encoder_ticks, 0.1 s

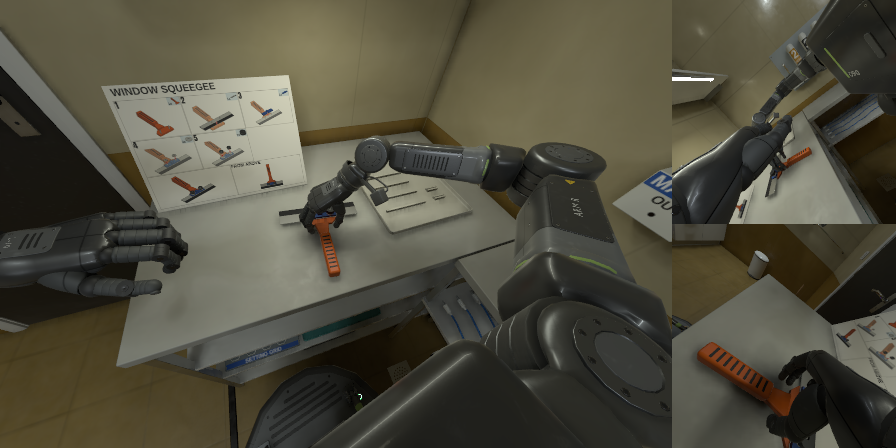R joints 93 65 -95 108 109 -52 -41, 449 -216 831, 0 0 -100, 27 96 0, 50, tips 15 15 125, 23 79 126, 6 80 126, -10 41 66, -22 39 60. L joints 72 59 -54 119 131 -60 -48, 357 89 986, -7 -47 -88, 12 87 -47, 0, tips 64 -95 80, 23 -80 105, 5 -84 111, -13 -78 106, -32 -69 91. Torso joints 209. Base. Head -29 44. Camera 126 -40 1289, 53 -35 -77, -48 -87 6
3106,2785,970,3274,3287,1455,1586,50,15,15,125,23,79,126,6,80,126,-10,41,66,-22,39,60,2868,2716,1435,3404,3534,1365,1506,0,64,-95,80,23,-80,105,5,-84,111,-13,-78,106,-32,-69,91,209,0,0,2048,1716,2552

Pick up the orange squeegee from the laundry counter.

3084,2782,966,3268,3276,1474,1577,50,15,14,125,23,80,126,6,80,125,-10,41,66,-21,39,60,2868,2716,1435,3404,3534,1366,1506,0,64,-95,80,23,-80,105,5,-84,111,-13,-78,106,-32,-69,91,209,0,0,2048,1714,2551
